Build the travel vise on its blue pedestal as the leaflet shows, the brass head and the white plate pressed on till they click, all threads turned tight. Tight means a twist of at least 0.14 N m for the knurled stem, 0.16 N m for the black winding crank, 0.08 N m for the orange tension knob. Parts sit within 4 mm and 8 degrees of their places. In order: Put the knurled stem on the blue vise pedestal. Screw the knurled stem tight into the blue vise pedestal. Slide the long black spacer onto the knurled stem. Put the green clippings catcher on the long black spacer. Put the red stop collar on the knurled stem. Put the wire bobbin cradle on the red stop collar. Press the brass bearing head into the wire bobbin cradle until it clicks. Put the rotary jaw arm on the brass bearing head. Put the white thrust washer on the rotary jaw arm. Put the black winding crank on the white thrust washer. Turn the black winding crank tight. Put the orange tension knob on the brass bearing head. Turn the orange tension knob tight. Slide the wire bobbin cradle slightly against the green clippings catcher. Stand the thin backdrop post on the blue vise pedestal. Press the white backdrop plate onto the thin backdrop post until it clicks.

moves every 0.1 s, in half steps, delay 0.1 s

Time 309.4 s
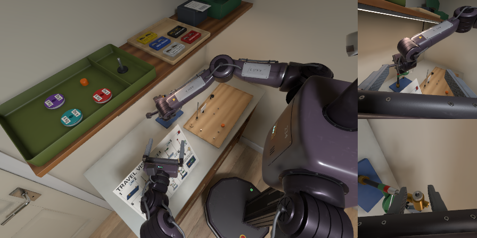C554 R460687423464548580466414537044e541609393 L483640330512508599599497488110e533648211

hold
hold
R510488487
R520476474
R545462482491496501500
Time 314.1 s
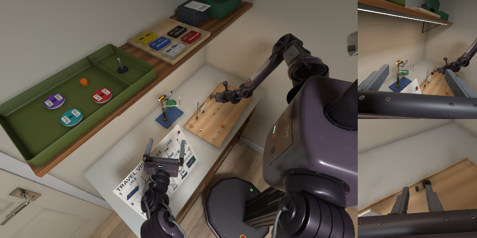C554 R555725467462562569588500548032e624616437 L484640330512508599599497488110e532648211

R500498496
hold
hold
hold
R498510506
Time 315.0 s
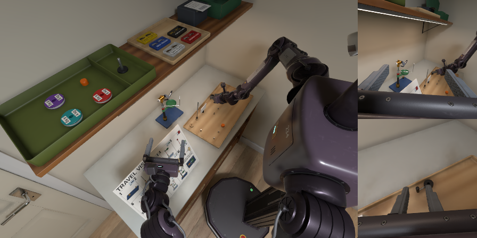C554 R553732470462562569588500548032e620620437 L484640330512508599599497488110e532648211

R492528518
R492520514
R493516510
R498508506
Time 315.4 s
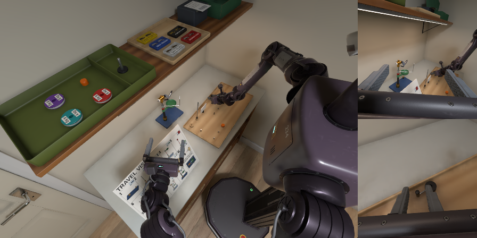C554 R550738474462562569588500548032e614625436 L484640330512508599599497488110e532648211

hold
hold
R501498498500500500468
hold
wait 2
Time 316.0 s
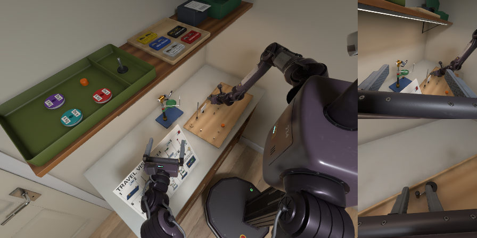C554 R550739475462562569588500548032e613626436 L484640330512508599599497488110e532648211

hold
hold
hold
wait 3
R503480497
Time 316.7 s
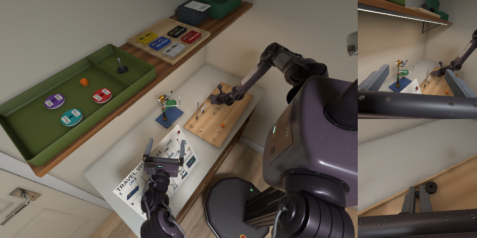C554 R550739475462562569588500548007e613626436 L484640330512508599599497488110e532648211

R502460494500498500500e517472507
R497444481500488500500e532462507
R494438463500476500500e549466503
R493452436502468501500
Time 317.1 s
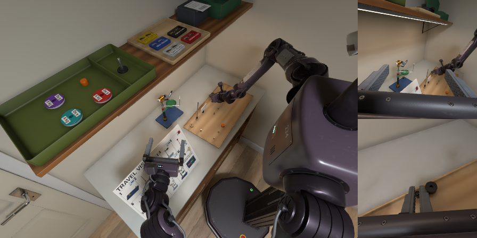C554 R549732473459562567586500552007e618620437 L484640330512508599599497488110e533648211

R488468412501466503500
R486482396499468502500
R485494392500470500500
R488498391502472501500
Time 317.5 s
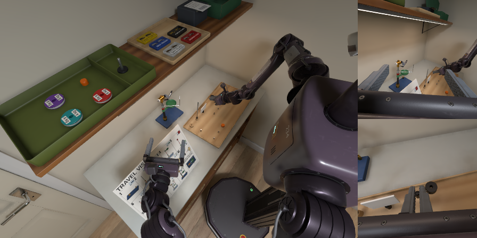C554 R547724455444562555571500571007e625616437 L484640330512508599599497488110e532649211

R486498390502472501500e493524497
R489500389500472500500e496528494
R491500389499472502500
R491500389499472502500
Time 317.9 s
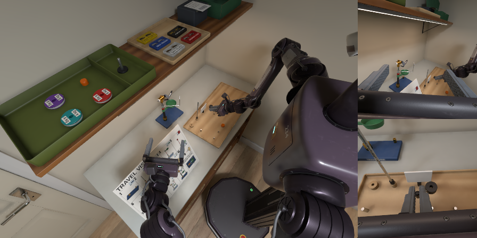C554 R544724431434562542554499584007e624621436 L484640330512508599599497488110e532648211

R488504391500472500500
R488514391500472500500
R490526396500470500500e476548485
R495540420500472500500
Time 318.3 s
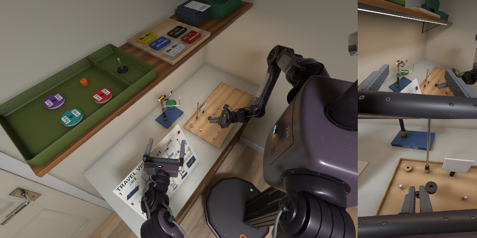C554 R541726406426562527534500594007e619629434 L484640330512508599599497488110e532648211

R498548445500478500500
R499540471500488500500
R501530492
R503522499
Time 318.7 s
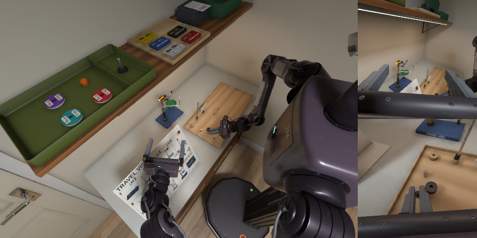C554 R540735393423562515519500598007e614638431 L484640330512508599599497488110e532648211

R503518499500500500525
R502510501
hold
hold
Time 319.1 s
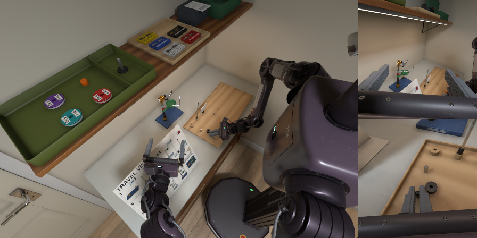C554 R540739393423562515519500598007e613640430 L484640330512508599599497488110e532648211

hold
hold
hold
hold
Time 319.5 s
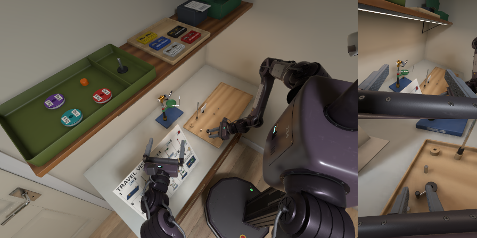C554 R540739393423562515519500598032e613640430 L484640330512508599599497488110e532648211

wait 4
R503500499
hold
hold
hold
R516486498
R533470494
R548452494
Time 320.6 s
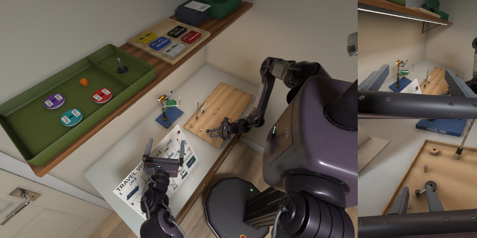C554 R542737393423562515519500598032e614639430 L483640330512508599599497488110e532648211

R552438500e552454516
R531426524499502497500e561430520
R506418548e560406521
R487414562499500497500
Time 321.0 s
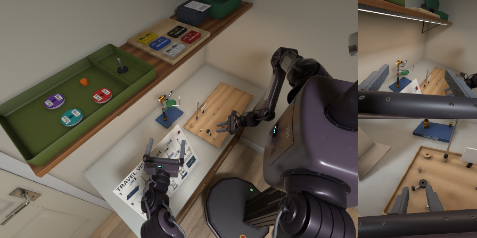C554 R550723396424563515520500598032e625629433 L484640330512508599599497488110e532648211

R483416565498502495500
R484416563498502495500
R484416563498500495500
R484416563498500495500
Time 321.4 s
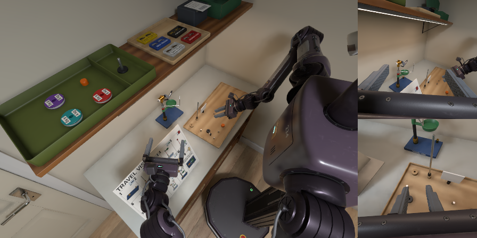C554 R546704411426566515521500598032e639607433 L483640330512508599599497488110e532648211

R485418561501502494500
R485420561501502494500e549468467
R485422561498502495500
R491432553498502495500
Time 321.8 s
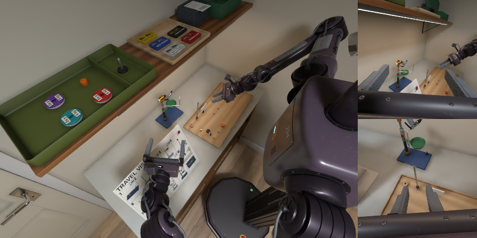C554 R542686425429569516522500598032e652594426 L484640330512508599599497488110e532648211

R494448539
R496472520499500497500
R499490506501500498500
hold
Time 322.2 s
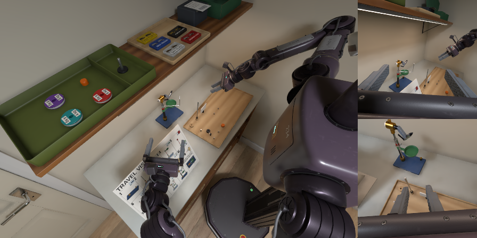C554 R541676433431571516523501597032e657592422 L484640330512508599599497488110e532648211

hold
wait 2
R502500494
hold
hold
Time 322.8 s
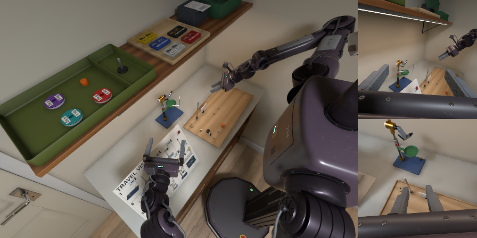C554 R541676432431571516523500597032e656592423 L484640330512508599599497488110e532648211

R501498498
hold
B500500499
B500501494
B500503483
B499505471
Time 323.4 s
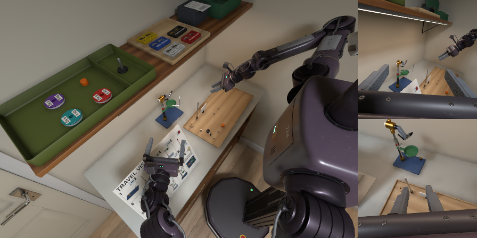C554 R541676432432571516523500597032e657592422 L484640331512508599599497488110e532648212

B499508460
B500510451
B500511442
B499512436
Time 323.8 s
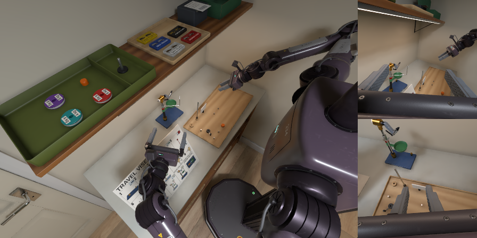C554 R556676436434571524535500594032e669592412 L487640342524508597597497476110e520648218

B499514430
B500515426
B500515424
B500514425
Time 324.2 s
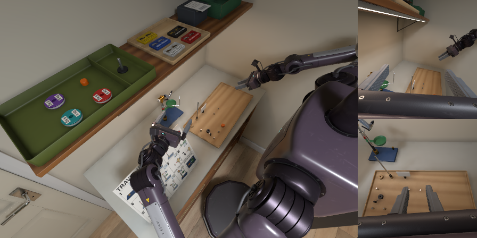C554 R582676438441571538554500584032e688592390 L495640361544508589590497456110e501648232

B500514428
B499513431
B499512436
B500511444
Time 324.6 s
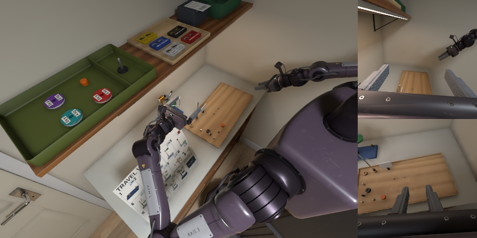C554 R610676434451571550571500570032e703592364 L507640378563508577577497437110e484648252

B500509453
B499507464
B499505475
B500503486
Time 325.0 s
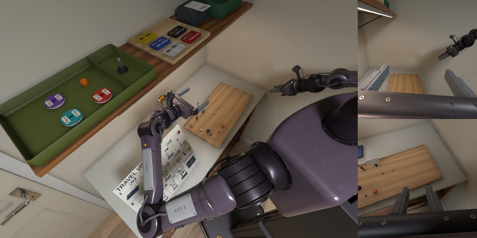C554 R627676428459571557581500559032e709592344 L517640388574508567567497426110e476648267

hold
hold
hold
hold
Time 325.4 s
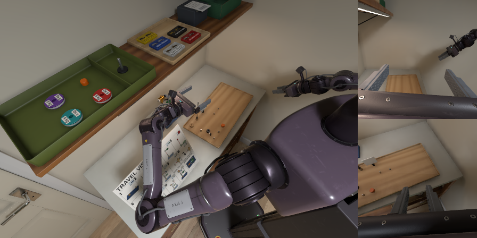C554 R630676426460571558583500556032e709592341 L519640390576508565565497424110e475648269

hold
hold
R499506498e499510504 L499506496e499508503
R499522498e499524504 L499522498e499522503
R499536498e499538504 L501538497e501536504
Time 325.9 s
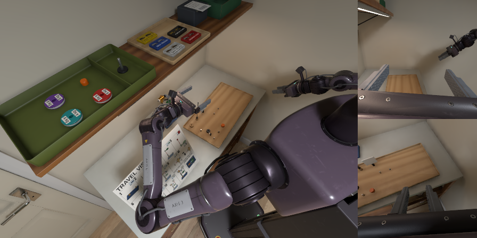C554 R630677426460571558582500557032e709593341 L519641390576508565565497424110e475649269

R501546497e500542506 L501546497e503542501
R501548497e498542507 L499546498e501540502
R501540496e499540504 L499540496e499538503
R499534496e501540502 L501536496e499538503
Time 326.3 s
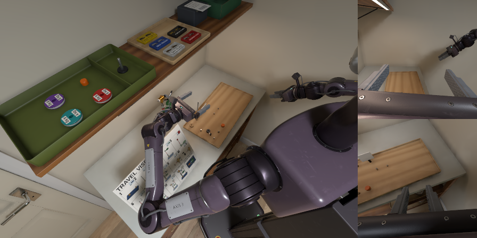C554 R630687426460571558582500557032e709601342 L519651390576508565565497424110e475657269

R499534498e501540502 L501536496e499540503
R499536498e501542502 L501536497e499540504
R501528497e501540497 L499526498e498538505
R499512498e501524497 L499512498e498524505
